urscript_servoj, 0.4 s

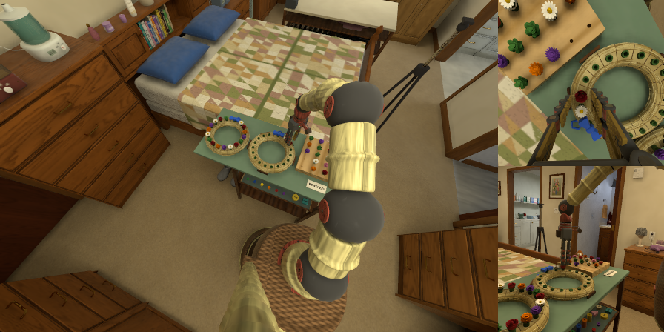R joints -10 34 24 79 0 43 -36, 674 118 894, 0 0 -100, -72 70 0, 42. Torso joints 246. Base. Camera 41 210 1717, 43 12 -90, 26 -97 0
servoj([-0.1792, 0.5854, 0.4242, 1.3745, 0.0007, 0.7546, -0.6235])
rq_move(174)
set_torso([0.246])
set_base([0.000, 0.000, 0.0000])

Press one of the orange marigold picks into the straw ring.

servoj([-0.1214, 0.5760, 0.4138, 1.3688, -0.0011, 0.7808, -0.5514])
set_base([0.000, 0.000, 0.0001])
